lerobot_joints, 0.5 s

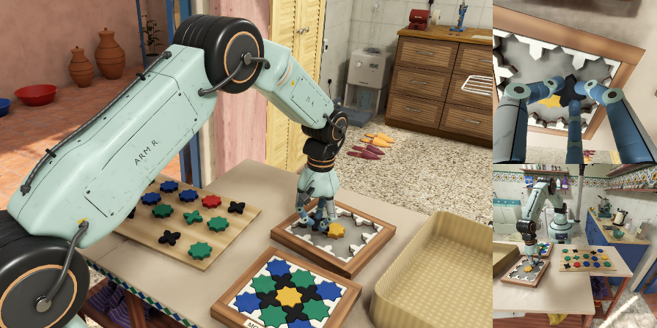R joints 19 47 77 3 50 -78, 557 -197 56, 0 0 -100, 55 84 0, 21, tips 0 -24 146, 7 4 146, -20 11 147. Torso joints 285. Base. Camera -229 -378 641, 80 37 -48, 42 -91 0
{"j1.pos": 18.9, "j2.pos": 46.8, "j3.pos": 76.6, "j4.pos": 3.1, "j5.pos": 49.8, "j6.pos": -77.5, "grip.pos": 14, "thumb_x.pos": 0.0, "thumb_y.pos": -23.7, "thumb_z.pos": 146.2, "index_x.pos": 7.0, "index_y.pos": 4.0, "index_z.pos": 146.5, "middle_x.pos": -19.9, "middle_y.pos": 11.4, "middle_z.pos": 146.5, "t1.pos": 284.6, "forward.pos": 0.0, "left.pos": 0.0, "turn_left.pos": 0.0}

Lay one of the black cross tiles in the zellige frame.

{"j1.pos": 18.3, "j2.pos": 48.3, "j3.pos": 75.9, "j4.pos": 3.0, "j5.pos": 48.9, "j6.pos": -77.4, "grip.pos": 4, "thumb_x.pos": 0.0, "thumb_y.pos": -20.0, "thumb_z.pos": 144.9, "index_x.pos": 1.8, "index_y.pos": 3.2, "index_z.pos": 144.0, "middle_x.pos": -13.6, "middle_y.pos": 8.0, "middle_z.pos": 144.1, "t1.pos": 284.6, "forward.pos": -0.1, "left.pos": -0.2, "turn_left.pos": 0.0}
